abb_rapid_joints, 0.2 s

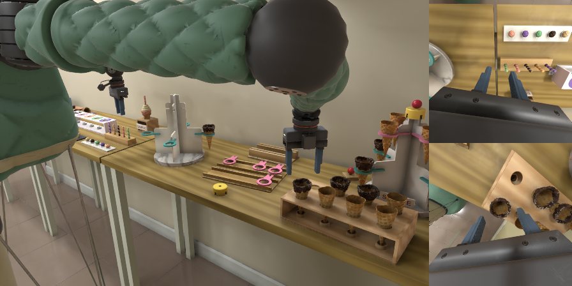R joints 82 79 -102 112 -99 72 -15, 621 -528 160, 0 0 -100, 76 -65 0, 70. L joints 101 79 -122 122 -100 71 -141, 572 468 184, 0 0 -100, 9 100 0, 39. Torso joints 858. Base. Camera -132 -1004 555, 62 71 -33, 74 -67 -4
T_ROB_R: MoveAbsJ [81.7,79.4,-101.7,112.4,-99.4,72.0,-15.1], vmax, fine, tool0;
T_ROB_R: g_MoveTo 69.9;
T_ROB_L: MoveAbsJ [101.3,79.4,-122.3,122.5,-100.3,71.1,-141.2], vmax, fine, tool0;
T_ROB_L: g_MoveTo 38.6;
Set_torso [857.6];
Set_base [0.0,0.0,0.0];

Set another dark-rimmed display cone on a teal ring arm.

T_ROB_R: MoveAbsJ [83.3,79.0,-104.6,112.0,-99.5,70.7,-14.9], vmax, fine, tool0;
